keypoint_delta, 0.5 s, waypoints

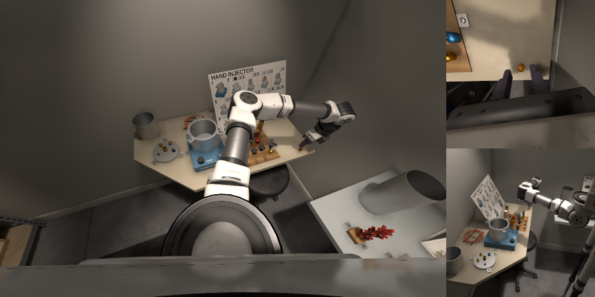R 398 578 436, -9 98 15, 87 0 49, 35. Base. Head -1 55. Camera 626, 0 82 57, 100 0 0

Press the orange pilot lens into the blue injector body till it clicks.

R498528498505500503497499499 B500500500 E500500
